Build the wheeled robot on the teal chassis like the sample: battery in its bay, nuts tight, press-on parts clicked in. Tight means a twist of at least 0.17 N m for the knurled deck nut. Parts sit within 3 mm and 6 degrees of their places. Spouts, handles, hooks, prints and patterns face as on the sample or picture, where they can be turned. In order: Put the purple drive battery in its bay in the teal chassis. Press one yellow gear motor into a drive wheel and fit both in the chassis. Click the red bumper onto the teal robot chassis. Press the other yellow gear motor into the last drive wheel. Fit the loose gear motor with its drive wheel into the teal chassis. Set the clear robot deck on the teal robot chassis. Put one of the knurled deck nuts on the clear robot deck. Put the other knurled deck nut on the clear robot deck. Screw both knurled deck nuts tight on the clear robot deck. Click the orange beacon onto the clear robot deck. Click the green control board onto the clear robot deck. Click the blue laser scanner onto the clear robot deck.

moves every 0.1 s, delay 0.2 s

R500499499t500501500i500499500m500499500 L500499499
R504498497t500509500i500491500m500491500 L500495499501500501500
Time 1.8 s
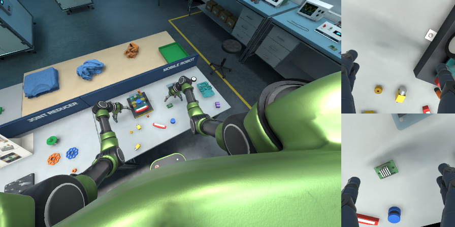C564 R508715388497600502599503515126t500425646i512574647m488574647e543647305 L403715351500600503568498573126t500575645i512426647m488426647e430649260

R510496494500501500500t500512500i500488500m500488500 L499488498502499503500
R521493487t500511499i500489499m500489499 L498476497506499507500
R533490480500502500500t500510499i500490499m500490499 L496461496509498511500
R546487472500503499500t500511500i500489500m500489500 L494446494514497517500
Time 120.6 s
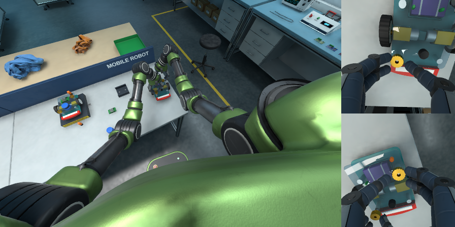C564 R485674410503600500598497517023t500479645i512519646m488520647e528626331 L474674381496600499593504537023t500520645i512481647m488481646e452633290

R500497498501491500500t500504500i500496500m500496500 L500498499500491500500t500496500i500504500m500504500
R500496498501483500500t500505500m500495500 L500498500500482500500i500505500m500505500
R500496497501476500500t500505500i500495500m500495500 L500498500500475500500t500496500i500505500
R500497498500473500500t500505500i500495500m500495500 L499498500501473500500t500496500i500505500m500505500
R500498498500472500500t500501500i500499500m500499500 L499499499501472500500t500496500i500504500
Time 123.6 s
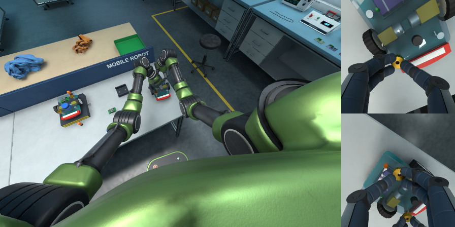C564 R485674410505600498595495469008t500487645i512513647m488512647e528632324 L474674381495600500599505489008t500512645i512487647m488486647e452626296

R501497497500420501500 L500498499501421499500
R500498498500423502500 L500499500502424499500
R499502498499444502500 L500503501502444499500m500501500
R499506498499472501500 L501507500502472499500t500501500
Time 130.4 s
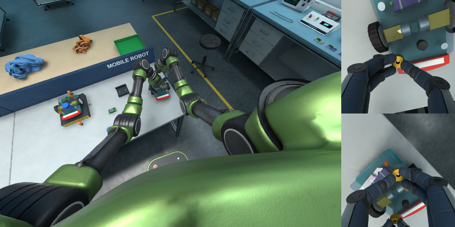C564 R485675411504600498592495461006t500488645i512510646m488512646e528632325 L473675382494600501598506481006t500513645i512489646m488490646e452625299

R500494498501457500500 L500495500500457499500i500500501
R501495497501434500500i500501500 L500496499500435500500m500499500
R501497496501424501500i500499499 L500497498501425499500m500500499
R501497497500421501500 L500498499501421499500t500500499i500500499m500501499
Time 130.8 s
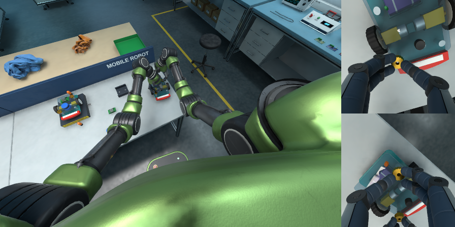C564 R485674410505600499599495487008t500487645i512513647m488512646e528630326 L473674381495600499600505508008t500513646i512488647m488487647e452629294

R500499498499424502500 L500500500501424499500
R500503498499444502500 L501504500501444499500
R499506498499472502500 L501507500501472499500
R499507498500511501500 L501507498501511499500
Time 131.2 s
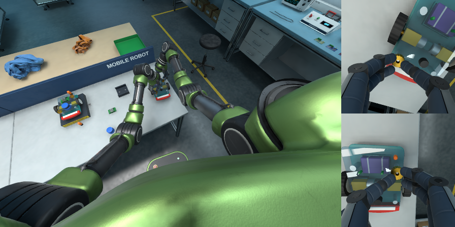C564 R486674410503600503578496563007t500487645i512512646m488512646e526618337 L473674382497600496563505578007t500513645i512489646m488488646e453636286

R498504499500544500500 L501505497501544500500
R498504499500566500500 L501505497500566500500
R498503500499577500500 L501505498500577500500i500500501m500499501
R498503500499581501500i500501501 L501504498499581499500m500498502
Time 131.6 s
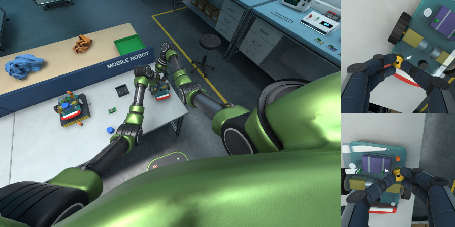C564 R485675411504600502592495540007t500487645i512511646m488512646e527622335 L474675382495600498581505558006t500513645i512489646m488490645e453635289

R498502501500578501500 L501503498499579498500t500500501i500499502m500497502
R498498500501558502500i500502502 L501499498499559497500
R498494500501530502500 L501495499499531497500m500496502
R499494499501491501500 L501495500500491498500m500496502
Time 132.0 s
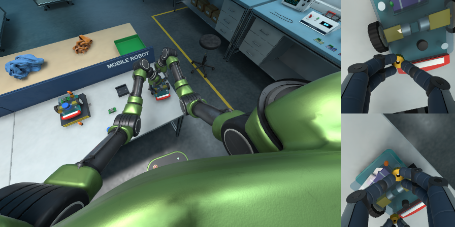C564 R485675411505600498592495461006t500487645i512510646m488512646e528632325 L474675382494600501598506481006t500513646i512489646m488490646e452625299

R500494498500457500500i500502501 L500496500500457499500
R501495497500435500500 L500497499500435499500m500499500
R501496496500424501500i500500499 L500497498500425499500i500500499m500501499
R500497497500421502500 L500498499501421499500
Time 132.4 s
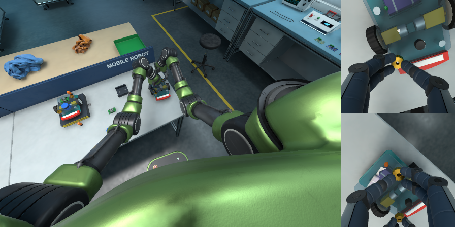C564 R485674410505600499599495487008t500487645i512512647m488512646e528630327 L473674381495600499600505508009t500513646i512488647m488487648e452629294

R500499498500423502500 L500499500501424499500
R500503498499444502500 L501503500502444499500m500501500
R499507497499472501500 L501507500502472499500
R499507498500511501500 L501508498501511500500
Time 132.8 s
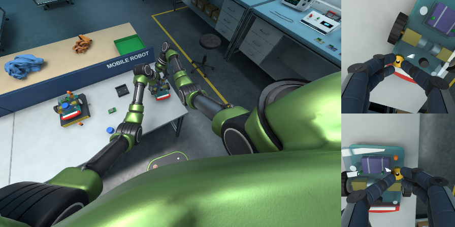C564 R486674410503600503578496563007t500487645i512512646m488512646e526618337 L473674382497600496563505578008t500513646i512488646m488488647e453636286

R498504499500544500500 L501506497500544500500
R498504499500566500500 L501505497499566500500
R498503500499577500500i500500501 L501505498500577499500
R498503500500581501500 L500505498500581499500t500500499m500498501
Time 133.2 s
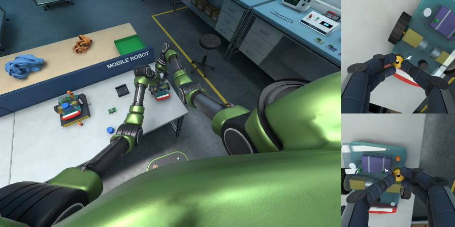C564 R485675411504600502592495540007t500487645i512511646m488512646e527622335 L474675382495600498581505558006t500513646i512489646m488490646e453635289

R498502500500578502500i500501502 L500504498500579498500m500497501
R498498500501558502500 L501500498499558498500i500499501
R498495500501530502500i500502502 L501495499499530497500i500499502m500496502
R499494499501491501500 L501495500499491498500t500499500m500496502
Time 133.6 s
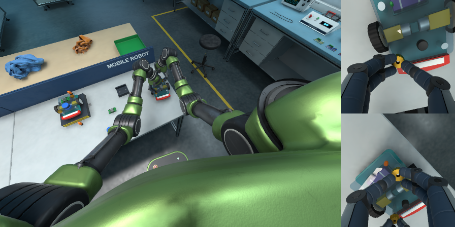C564 R485675411505600498592495461007t500487645i512510646m488512646e528632325 L473675382494600502598506481007t500513645i512489646m488490645e452626299

R500495498500457501500i500503501 L500495500500458499500i500499502
R501496497500435500500 L500496499500435500500i500499500m500499500
R501496496500424501500i500500499 L500497498500425499500i500500499m500501499
R500497497500421501500 L501498499501421499500
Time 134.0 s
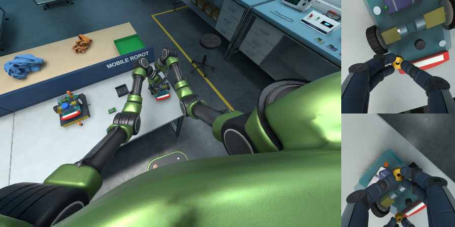C564 R485674410505600499599495487008t500487645i512513648m488512646e529630327 L473674381495600499600505508008t500513645i512488648m488487647e452629294

R500498498500423502500 L501500500501424499500m500501500
R500503498499444502500 L501503500502444499500
R499506497499472502500 L501507500502472499500
R499507498500511501500 L501507498501511499500
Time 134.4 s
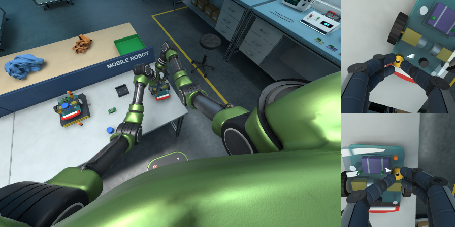C564 R486674410503600503578496563007t500487645i512512647m488512646e526618337 L473674382497600496563505578007t500512645i512488647m488488647e453636286

R498504499500544500500 L501506497500544500500
R498504499500566500500 L500506497500567500500
R498504500499577500500 L501505498500577500500i500500501
R498504500499581501500i500501501 L500505498500581499500
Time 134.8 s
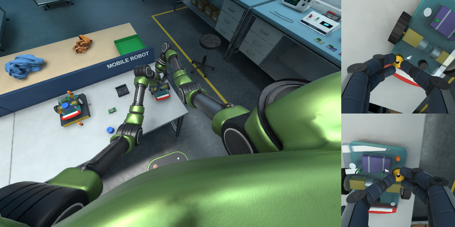C564 R485675411504600502592495540007t500487645i512511646m488512646e527622335 L474675382495600498581505558006t500512645i512489646m488490646e453635289

R498503500500578501500 L500504498499578498500
R498499500501558502500 L501500499499558497500m500497502
R498495500501534502500i500502502 L501496499499535497500
R499494500i500503502 L501495499m500496502
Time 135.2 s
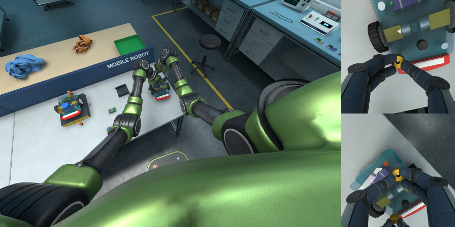C564 R485675411505600498592495461006t500487645i512510646m488512646e528632325 L473675382494600502598506481006t500513645i512489646m488490646e452626299

hold
hold
Ri500500499 Lm500500499
Ri500499499 Lm500501499
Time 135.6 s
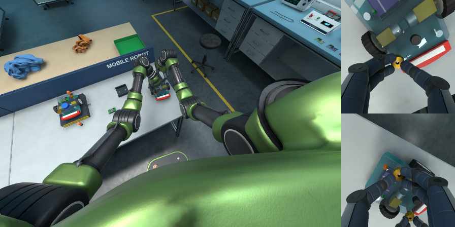C564 R485674410503600498586496449008t500487645i512512647m488512646e529633322 L474674381496600502595504468008t500512645i512488647m488487648e452624299

L500499498500500500500
R499499499500496500500 L500499499500496500500m500501500
R500499498500476499500 L500499500500475500500
R500499497500452499500 L500499500500451500500
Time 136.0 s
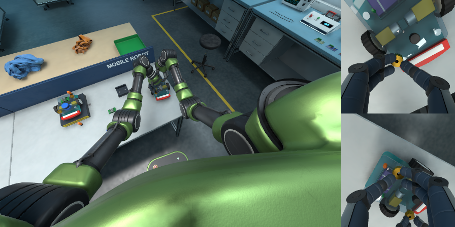C564 R485674410503600498586496450007t500487645i512512647m488512646e528633323 L474674381496600501595504469007t500512645i512488647m488488647e452624299

R501498497500433500500 L499499500500433500500
R501498497500424501500 L499499499500424500500
R500498498500420501500 L500499499500421499500
R500499498500423502500 L500499500501423499500
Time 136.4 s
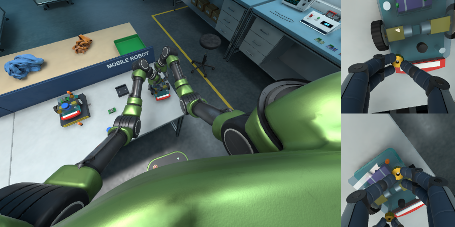C564 R485674410505600500600495508007t500487645i512512647m488512646e528627329 L473674381495600498596505529007t500512645i512488647m488488647e452631292

R500502498499444502500 L501503500501444499500
R499506497499472502500 L501507500502472499500
R499507498500511500500 L501507498501511500500
R498505499500544500500 L501505497500544500500
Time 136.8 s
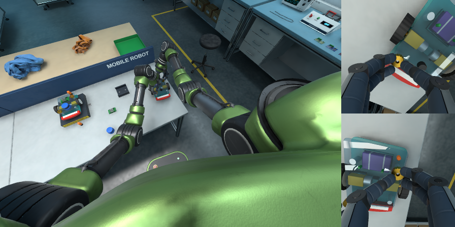C564 R486675410503600503573496568007t500487645i512512647m488512646e525617338 L474675382498600496557504582007t500512645i512488647m488488647e454637285

R498504499500567500500 L501505497500566500500
R498504500499577501500 L501505498500577499500
R498503500500581501500 L501504498500581498500m500498501
R498502500500578501500i500502501 L501503498499579498500m500497501
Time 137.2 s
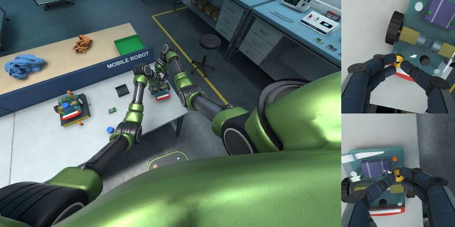C564 R485675411505600501598495519007t500487645i512510646m488512647e528626332 L474675382495600498591506540006t500512645i512489646m488490646e452633291

R498498500500558502500i500502502 L501499498499559498500
R498494500501530502500 L501495499499531498500
R499494499501490501500i500503502 L501495500499491498500t500501501i500499501m500497502
R500495497501457501500 L501495500500457499500m500498501
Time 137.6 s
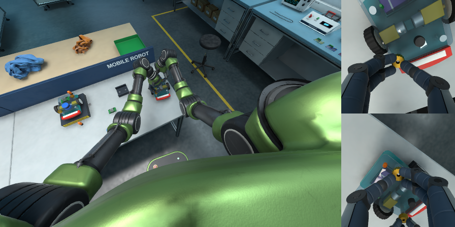C564 R485675411504600498589495454007t500487645i512510646m488512646e528633324 L474675381495600501596505474006t500512645i512489646m488489646e452624299

R501495496500435500500i500501500 L500496499500435499500m500501500
R501496496500425501500i500499499 L500497498500425499500
R500497498500421501500i500499499 L500498499501421499500t500499499
R500499498500423502500 L500500500501424499500
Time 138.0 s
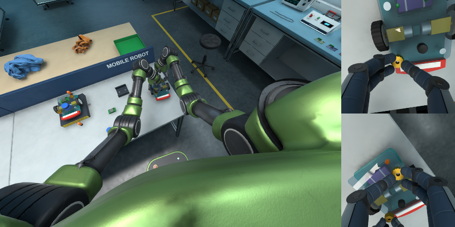C564 R485674410506600500600494508008t500487645i512512647m488512646e528628329 L473674381495600498596505529008t500513646i512488647m488488647e452631292

R500503498499443502500 L501504500502444499500
R499506498499471501500 L501507500502472499500
R499507498500511500500 L501507498501511499500
R498504499500544500500 L501506497500544500500
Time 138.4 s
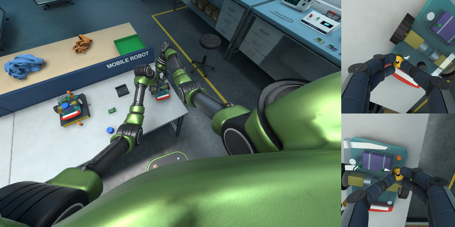C564 R486675410503600503573496568007t500487645i512511646m488512646e525616338 L474675382498600497557504582007t500512645i512488647m488488647e454637285

R498504499500567500500 L501505497499566500500i500501500
R498504500499577501500 L501505498500577500500
R498504500500581501500 L501505498500581499500m500497500
R498503500500578502500 L501504498499579498500m500497501
